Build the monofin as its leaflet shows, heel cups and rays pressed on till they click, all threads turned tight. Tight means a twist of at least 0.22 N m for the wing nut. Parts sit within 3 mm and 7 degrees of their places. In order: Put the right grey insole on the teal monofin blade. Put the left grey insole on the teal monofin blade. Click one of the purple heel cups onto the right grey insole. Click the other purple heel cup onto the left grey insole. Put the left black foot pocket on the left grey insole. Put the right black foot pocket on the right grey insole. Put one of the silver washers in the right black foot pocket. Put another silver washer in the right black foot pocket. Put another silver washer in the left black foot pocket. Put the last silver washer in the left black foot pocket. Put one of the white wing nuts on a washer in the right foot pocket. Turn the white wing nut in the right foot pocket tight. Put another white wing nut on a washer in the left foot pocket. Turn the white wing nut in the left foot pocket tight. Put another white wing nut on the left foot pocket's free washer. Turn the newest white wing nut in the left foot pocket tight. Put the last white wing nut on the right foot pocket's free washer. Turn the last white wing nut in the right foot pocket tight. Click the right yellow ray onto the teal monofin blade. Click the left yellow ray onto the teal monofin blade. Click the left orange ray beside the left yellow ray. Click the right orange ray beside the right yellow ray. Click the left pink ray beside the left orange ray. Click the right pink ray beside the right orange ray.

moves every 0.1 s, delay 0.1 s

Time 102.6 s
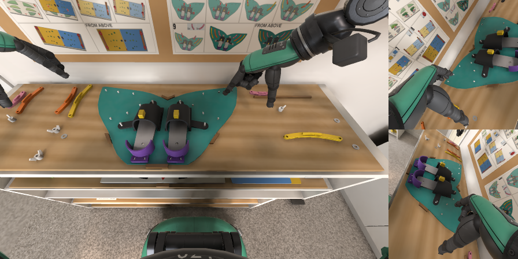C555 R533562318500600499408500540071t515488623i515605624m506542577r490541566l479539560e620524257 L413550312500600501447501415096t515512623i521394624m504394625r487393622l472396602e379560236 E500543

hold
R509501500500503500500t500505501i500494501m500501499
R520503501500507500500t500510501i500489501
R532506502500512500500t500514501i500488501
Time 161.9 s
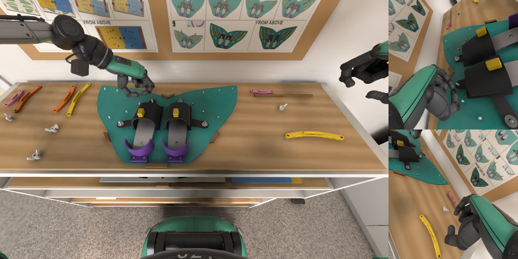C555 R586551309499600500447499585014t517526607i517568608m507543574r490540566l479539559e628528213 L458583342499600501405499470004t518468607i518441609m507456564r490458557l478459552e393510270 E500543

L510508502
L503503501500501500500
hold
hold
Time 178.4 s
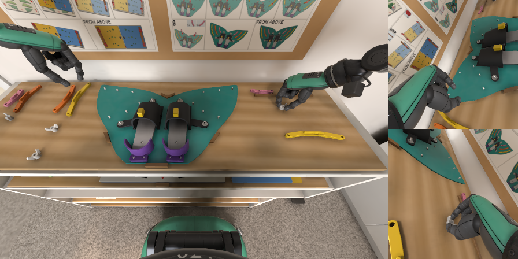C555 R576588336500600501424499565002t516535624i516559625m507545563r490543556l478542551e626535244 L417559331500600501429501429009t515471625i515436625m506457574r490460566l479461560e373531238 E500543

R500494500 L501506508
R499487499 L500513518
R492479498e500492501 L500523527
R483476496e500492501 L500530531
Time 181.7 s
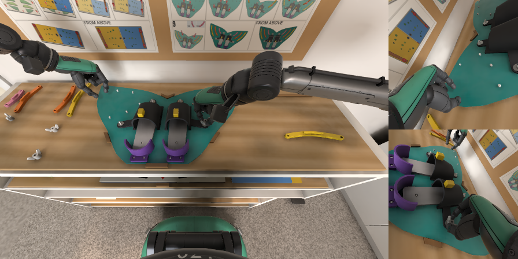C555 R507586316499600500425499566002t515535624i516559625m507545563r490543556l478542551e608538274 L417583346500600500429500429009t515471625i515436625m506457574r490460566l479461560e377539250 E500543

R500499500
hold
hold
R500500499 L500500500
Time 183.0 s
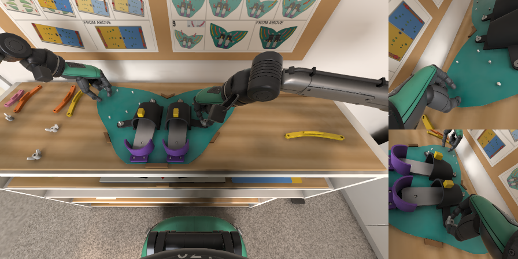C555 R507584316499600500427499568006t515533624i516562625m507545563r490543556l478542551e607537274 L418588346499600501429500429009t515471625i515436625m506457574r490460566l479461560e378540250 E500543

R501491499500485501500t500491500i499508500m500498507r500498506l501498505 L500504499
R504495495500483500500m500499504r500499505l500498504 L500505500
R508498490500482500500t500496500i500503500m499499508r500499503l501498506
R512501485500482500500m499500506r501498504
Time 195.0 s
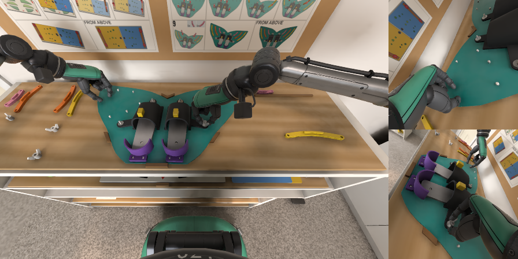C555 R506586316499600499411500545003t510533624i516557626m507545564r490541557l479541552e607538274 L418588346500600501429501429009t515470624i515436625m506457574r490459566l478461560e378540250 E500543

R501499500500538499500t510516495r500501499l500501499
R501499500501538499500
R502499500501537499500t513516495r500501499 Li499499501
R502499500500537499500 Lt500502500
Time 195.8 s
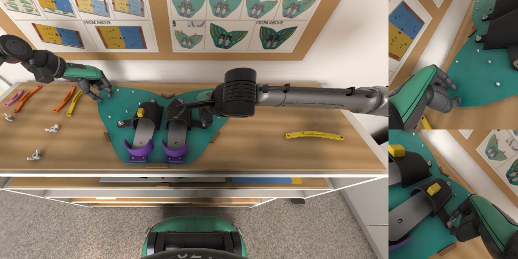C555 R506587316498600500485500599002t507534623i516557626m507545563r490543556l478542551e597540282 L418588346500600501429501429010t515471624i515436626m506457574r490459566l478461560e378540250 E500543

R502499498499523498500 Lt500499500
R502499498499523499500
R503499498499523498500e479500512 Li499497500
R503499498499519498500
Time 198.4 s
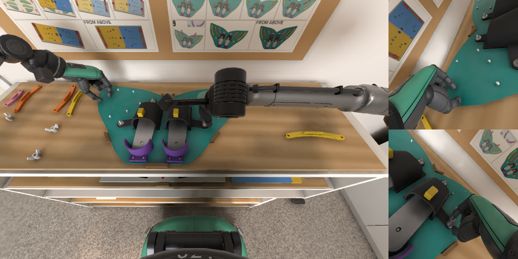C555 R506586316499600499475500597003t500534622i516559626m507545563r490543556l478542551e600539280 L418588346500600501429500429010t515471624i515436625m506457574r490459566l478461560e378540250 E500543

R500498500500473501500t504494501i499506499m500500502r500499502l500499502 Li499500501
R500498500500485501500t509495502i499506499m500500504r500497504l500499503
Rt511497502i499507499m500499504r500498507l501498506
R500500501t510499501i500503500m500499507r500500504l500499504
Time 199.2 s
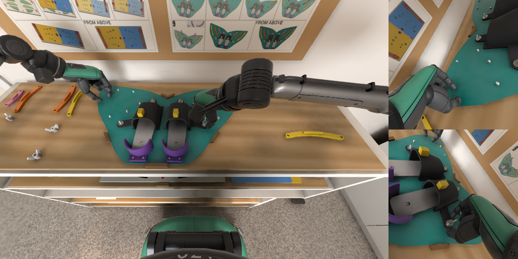C555 R507585315499600499446500584013t514528624i515567626m507544571r490541563l478540557e605537277 L418588346500600501429500429010t515471624i515436625m506457574r490459566l478461560e378540250 E500543

R511484513500498500500r500500502l500500501e507489495 L494479488500504500500t500499500i500499500
R520493523500495500500t501501500i500498500l500500501 L488477476500507500500t500503500i500496500
R526498532500493500500m500500501 L482483463500511500500i500497500
R529500536500493500500t500501500 L478491455500515500500
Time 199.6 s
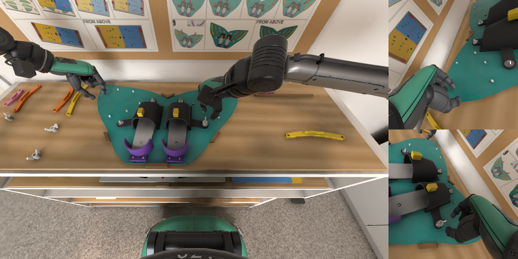C555 R512579322499600499443500582012t515528624i515566626m506544574r490541565l478540559e608534274 L414580339499600501425500434012t515472624i515434626m506457574r490459566l478461560e375536242 E500543

R531501537500493500500t500501500l501499501 L475497451499517500500
R530502537501492500500 L475499450499518500500
R528503535501493500500 L475500450499518500500
R525507529500494500500 L475500450498518500500
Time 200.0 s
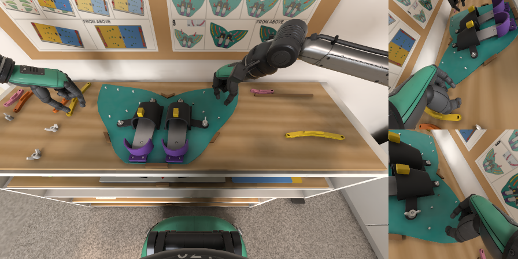C555 R524579337500600500434500575010t515529625i515565626m506544574r490541566l479539560e611535271 L405579320499600502411500454014t515474624i515433626m506457574r490459566l478461560e372529226 E500543

R518510521500496500500 L475500450498518499500
R511510513 L476502451499518499500
R504506506501499500500 L477504454499516500500
L480506460499514500500e503493479
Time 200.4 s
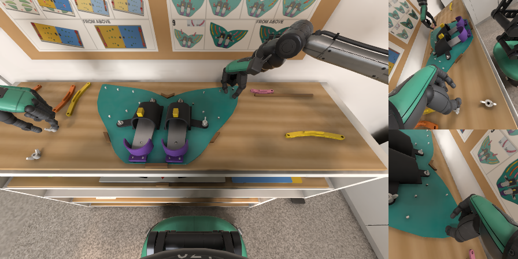C555 R530583345499600500431500572010t515529625i515565626m506544574r490541566l479539560e610537271 L395580300499600502403500477014t515474624i515433626m506457574r490459566l478461560e373521213 E500543

L485510470499510500500e502497486
L490511481499506500500e502496491
R500500500 Le501497497
L499502497
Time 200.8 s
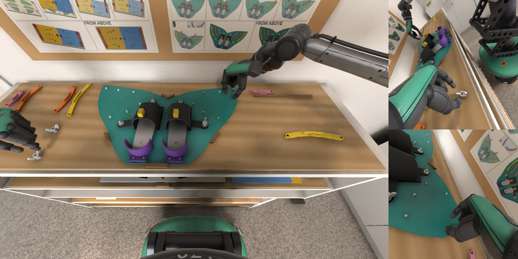C555 R530584346499600500430500572010t515529625i515565626m506544574r490541566l479539560e610537271 L389584289499600501401499489014t515474624i515433626m506457574r490459566l478461560e374520209 E500543

hold
hold
L500500500
hold
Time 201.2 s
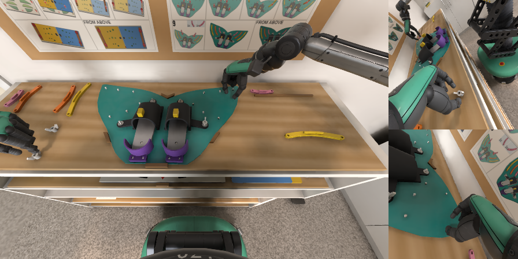C555 R530583346499600500430499572010t515529625i515565626m506544574r490541566l479539560e610537271 L389584289499600501401499489014t515474624i515433626m506457574r490459566l478461560e373520209 E500543

L500500500500499499500
L501501498500498499500
L501506498
L500512499500499500500
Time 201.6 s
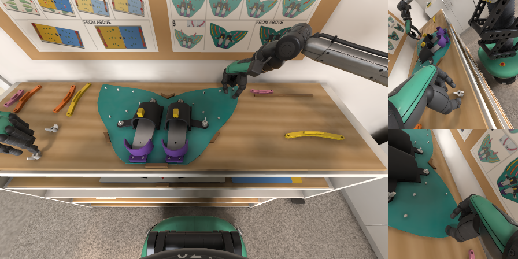C555 R530583346499600500430500572010t515529625i515565626m506544574r490541566l479539560e610537271 L390584289500600501401500487014t515474624i515433626m506457574r490459566l478461560e374520209 E500543

L500513500
L500509500
L500504500
hold
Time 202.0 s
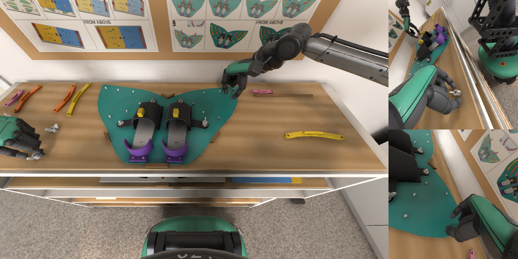C555 R530583346499600500430500572010t515529625i515565626m506544574r490541566l479539560e610537271 L390588289500600500401500487014t515474624i515433626m506457574r490459566l478461560e373520209 E500543

hold
Lt500498500i500502500
Lt500495500i500505500
Lt500495500i500506500
Lt500495500i500506500
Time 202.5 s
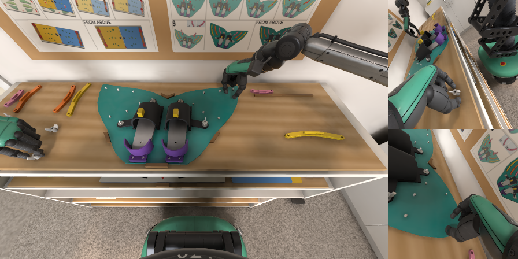C555 R530583346499600500430500572010t515529625i515565626m506544574r490541566l479539560e610537271 L390589289500600501401500487009t515471624i515437626m506457574r490459566l478461560e373520209 E500543

Lt500496500i501506500
Lt500496500i501506500
Lt500496500i501506500
Lt500498500i500504499
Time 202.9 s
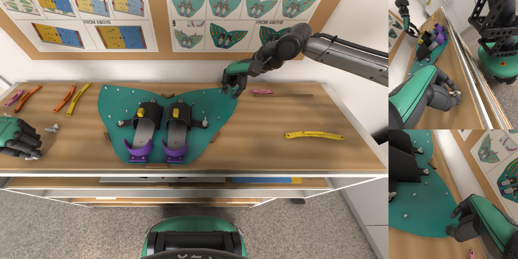C555 R530583346499600500430500572010t515529625i515565626m506544574r490541566l479539560e610537271 L390589289500600501401500487003t515467625i516441626m506457574r490459566l478461560e373520209 E500543

Lt501494498i501507497m500500499r500500498l501500499
Lt501489496i502511495m500500497r500500497l501500497
Lt501488496i502511496
Lt501487496i502511496m500500497r500500497
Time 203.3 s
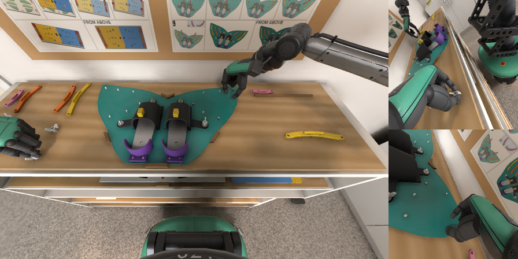C555 R530583346499600500430500572010t515529625i515565626m506544574r490541566l479539560e610537271 L390589289500600501401500487002t515467624i516443625m506456572r490460564l479461557e373520209 E500543

Lm500500497r500500497l501499497
Lm500500497
Lm500500497r500500497
Lm500500497r500499497l500500498
L500495500
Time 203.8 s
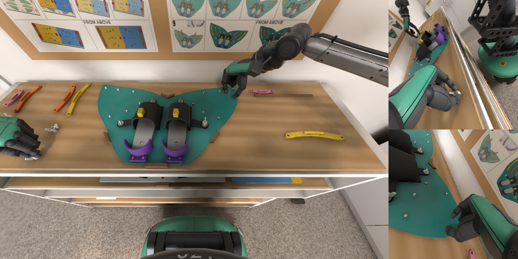C555 R530583346499600500430500572010t515529625i515565626m506544574r490541566l479539560e610537271 L390589289500600501401500487002t515467624i516443625m506456568r490460560l479460554e373520209 E500543

L501489500m500500497r500499497l500500498
L505480502
L512475506
L524476513t502488496m500499498r500499499l500499499
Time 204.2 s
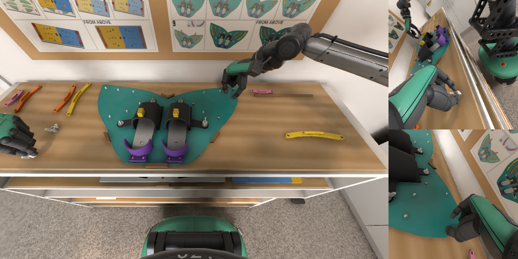C555 R530583346499600500430500572010t515529625i515565626m506544574r490541566l479539560e610537271 L391583289500600501401500487002t515466624i516443625m507456565r490459557l479460552e374520209 E500543

L536483519
L543490523
L545496524
L546499524
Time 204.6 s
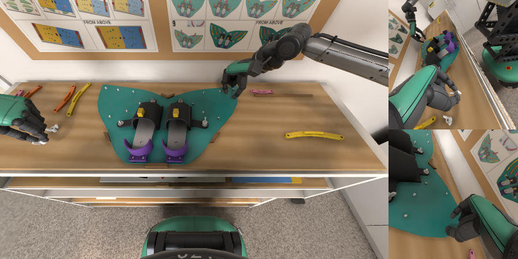C555 R530583346499600500430500572010t515529625i515565626m506544574r490541566l479539560e610537271 L405577297500600500401500487002t515466624i516443625m507455563r490458557l478459551e372523217 E500543

L546500524
L546499524
L545499525
L543501523
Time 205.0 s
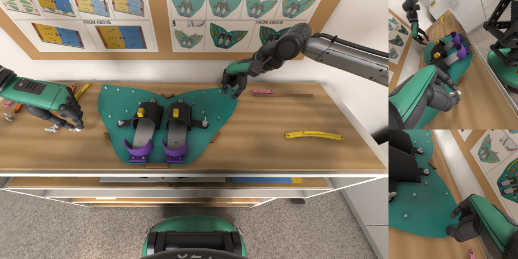C555 R530583346500600500430500572010t515529625i515565626m506544574r490541566l479539560e610537271 L424577307500600500401500487002t515466624i516443625m507455563r490458557l478459551e372531231 E500543

L540504521
L532508516
L522511511
L511509506
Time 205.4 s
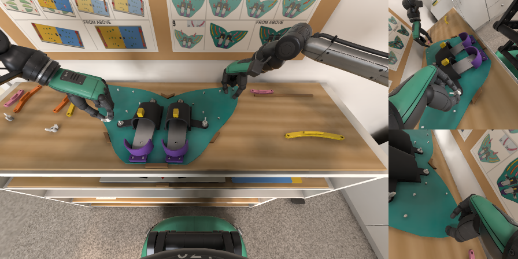C555 R530583345499600500430500572010t515529625i515565626m506544574r490541566l479539560e610537271 L439579315500600500401500487002t515466624i516443625m507455563r490458557l478459551e375538243 E500543

hold
hold
hold
hold
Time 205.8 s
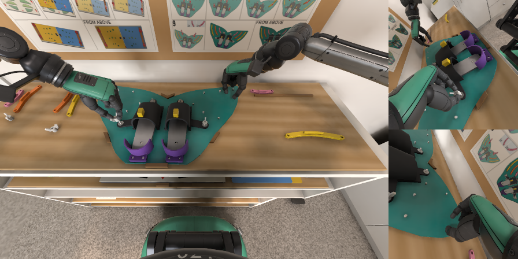C555 R530583346499600500430500572010t515529625i515565626m506544574r490541566l479539560e610537271 L441581316500600500401500487002t515466624i516443625m507455563r490458557l478459551e375539244 E500543

L500501500501501500500
L500502501
L500503501501501500500
L501504501
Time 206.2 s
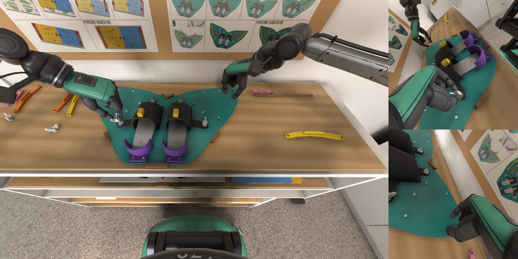C555 R530583346499600500430500572010t515529625i515565626m506544574r490541566l479539560e610537271 L441581317500600501401500487002t515466624i516443625m507455563r490458557l478459551e375539244 E500543

L501505500
L500506500
L499506500
L500506500
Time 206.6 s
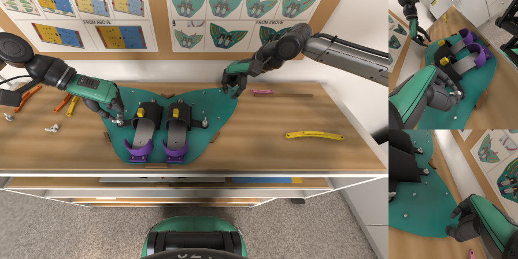C555 R530583346499600500430500572010t515529625i515565626m506544574r490541566l479539560e610537271 L441584317500600502401500488002t515466624i516443625m507455563r490458557l478459551e375539244 E500543

L500505499
L500499500t502490497r499499499l500499499
hold
hold
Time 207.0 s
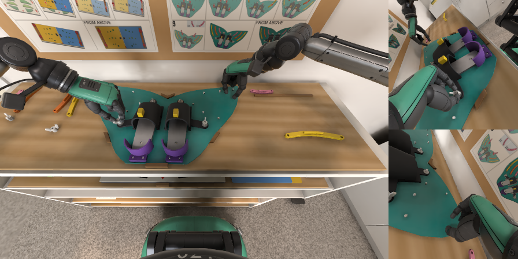C555 R530583346499600500430499572010t515529625i515565626m506544574r490541566l479539560e610537271 L441584317500600502401500488001t515464623i516442625m507455563r490457556l478459551e375540244 E500543

Lt502495499i501509497
Lt501496500i500508498m500500501r500500502l501501502
Li501508498m500501502r500501503
R500500500 Lt501497499i501506498m500500502r500501502
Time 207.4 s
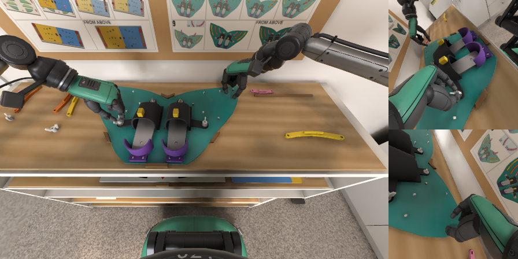C555 R530583346499600500430500572010t515529625i515565626m506544574r490541566l479539560e610537271 L441584317500600502401500488001t516465624i516442626m507455564r490457557l478459551e375540244 E500543

R500505500 L500501499500501500500t500498499i500503499m499500500r500500499l500500499
R500510500 L500501499500502500500t500500499i500500499m500499499
R500512500 L500500500500503500500t500501500i500499500m500500498
R499510500 L500499500t500501500i500498500r500499499l500499499
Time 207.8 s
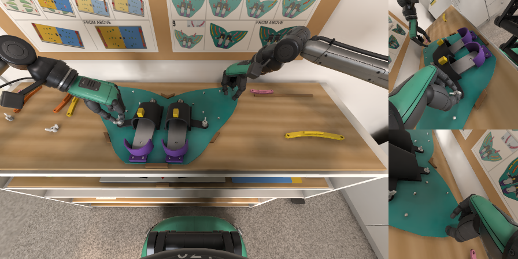C555 R530586346499600500430500572010t515529625i515565626m506544574r490541566l479539560e610538271 L441584317500600502401500490002t515466624i516441626m506455564r490458557l478459551e376540244 E500543

R499508499 L500494500500500500500t500502500i500498500
R500505499 L500490500500496500500t500506500i499494500m500500501r500500501l500500501
R501506499 L500490500500490499500t500511500i500489499m500500504r500502504
R501507499499499500500 L499493500499485499500t500509501m500501504r500501503l501502505
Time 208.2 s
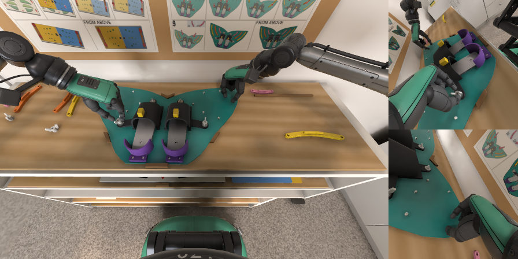C555 R530588346499600501430499572009t515529625i515564626m506544574r490541566l479539560e610539271 L441582317500600502401500487008t516469624i515437626m507455564r490457557l478458551e375539244 E500543

L493496500499483500500i500494500m500501507r500502506l501501503
L487499501500482500500m500501507r500501505l501502505
L480501502500482500500r500501505l501501504
L478502501500483499500m500500503r500500502l501501504
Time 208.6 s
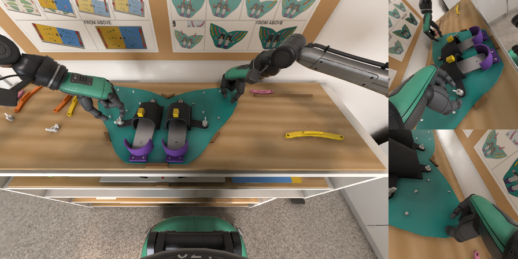C555 R530588346499600501430499571009t515530624i515564626m506544574r490541566l479539560e610539271 L437581317500600501407501464019t515477625i515429625m507457572r490460563l478461556e373535236 E500543

L485507502500488500500m500500502r500500502
L496512502
L507510502l500500501
L513504503
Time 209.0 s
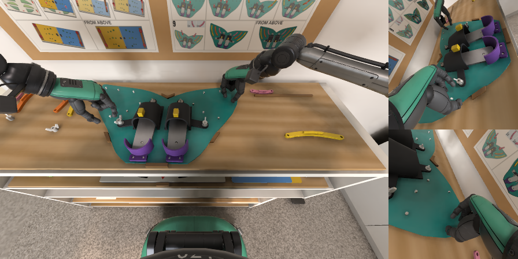C555 R530588346499600501430499571009t515530624i515564626m506544574r490541566l479539560e610539271 L433584317500600501413501451019t515477625i515429626m507457574r490460566l479461559e373534234 E500543

Rt499499500i499500500 L515500500
L514499495
L512499490i500496501
Ri500501500 L509500486i500495501
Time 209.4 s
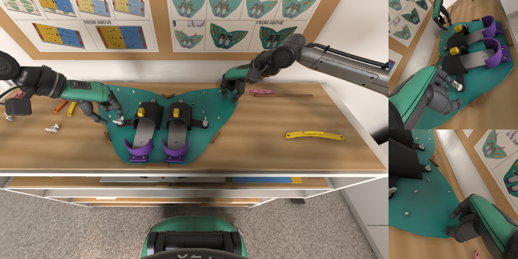C555 R530588346499600500430499571010t515529624i515564625m506544574r490541566l479539560e610539271 L438584317500600502413501451017t515477625i515432625m507457574r490460566l479461560e373534234 E500543

L504501485
L499501485i500497500
R501507499 L492501488
L488501492i501504499
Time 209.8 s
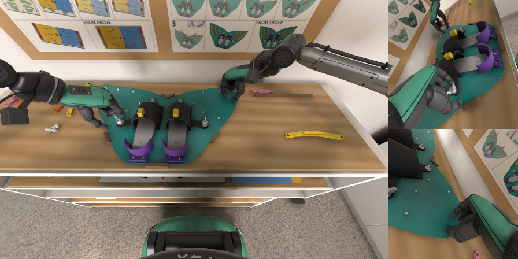C555 R530588346499600500430499571009t515529624i515564625m506544574r490541566l479539560e610539271 L438584311500600502413501451021t515477625i514424626m507457574r490460566l479461560e372531229 E500543

L486501497i501506499
L485501502i501507499
L487501507i501508499
L489501512i501508499
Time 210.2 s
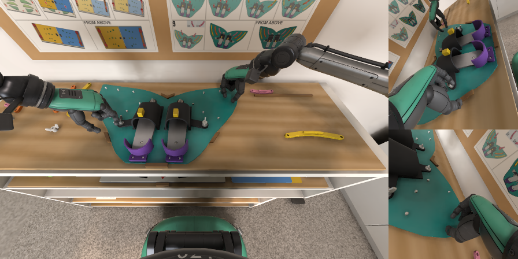C555 R530588346499600501430499571009t515530624i515564625m506544574r490541566l479539560e610539271 L433584310500600501413501451020t515477625i515426625m507457574r490460566l479461560e372529227 E500543

L494501515
L500500516i499504500
L506500515i499500501
L511500512i498497501
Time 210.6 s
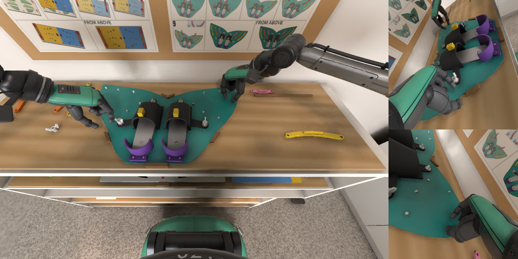C555 R530588346499600501430499571009t515530624i515564625m506544574r490541566l479539560e610539271 L431584316500600501412501452015t515477625i516436624m507457574r490460566l479461560e372533232 E500543

L514500507i498494501
L516500501i498492501
L515500496i499491501
L513500491i499489501
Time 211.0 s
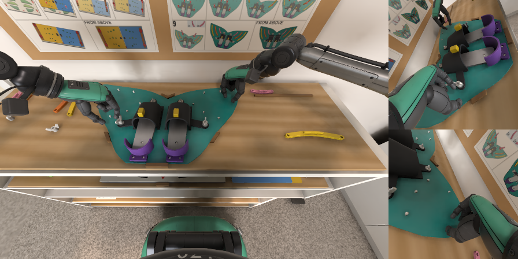C555 R530588346499600500430499571010t515529624i515564625m506544574r490541566l479539560e610539271 L436584318500600501413501451015t515477625i515437624m507457574r490460566l479461560e373535235 E500543

L510500486i499489501
L506501485i499490501
L504502489i500491501
R501507498 L504502493
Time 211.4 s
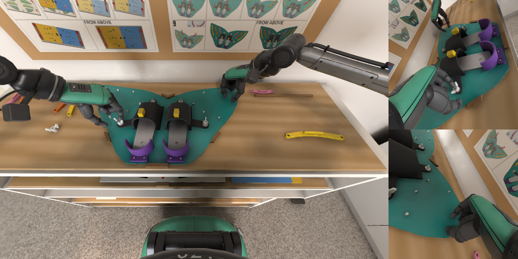C555 R530588346499600501430499571009t514530624i515565625m506544574r490541566l479539560e610539271 L438584314500600502413501451018t515477625i514429625m507457574r490460566l479461560e372532232 E500543

hold
hold
Rt501498501 L501500499i501501501
Li501503501
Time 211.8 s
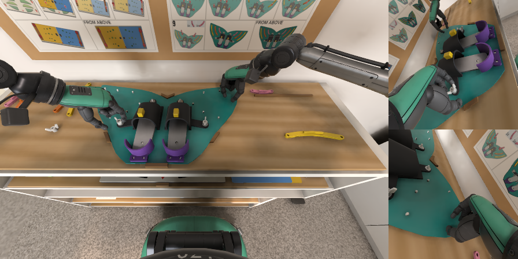C555 R530588346498600501430498571009t514530624i515565625m506544574r490541566l479539560e610539271 L439584312500600501413501451022t515477625i514422626m507457574r490460566l479461560e372532232 E500543

Rt501497501 L499500497i501504500
L496500492499499500500i501506500
Ri500499500 L493500490i501507499
L489500492i501508499
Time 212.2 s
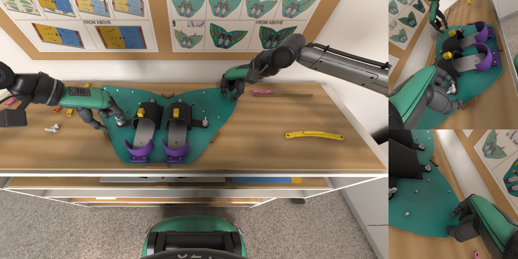C555 R530588346499600501430499571009t514530624i515565625m506544574r490541566l479539560e610539271 L438584310500600501413501451022t515477625i515423626m507457574r490460566l479461560e372530229 E500543

Rt502496501 L487501497500500500500i500509499
Ri500498500 L485502503i500509499
L487502509i500507499
Rt502495501 L491501514i500505499
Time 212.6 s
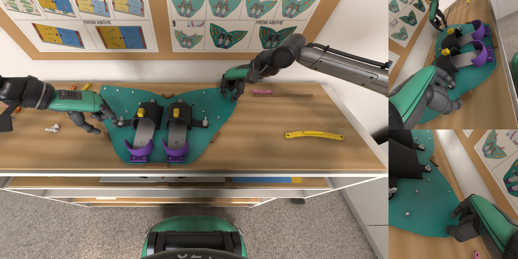C555 R530588346499600501430498571009t515530624i515565626m506544574r490541566l479539560e610539271 L433584310500600501413501451018t515477625i516431626m507457574r490460566l479461560e372529227 E500543

L497500516i499501499
L503500516i499498500
Ri500498500 L508500513i499495501
L513500509i499492501
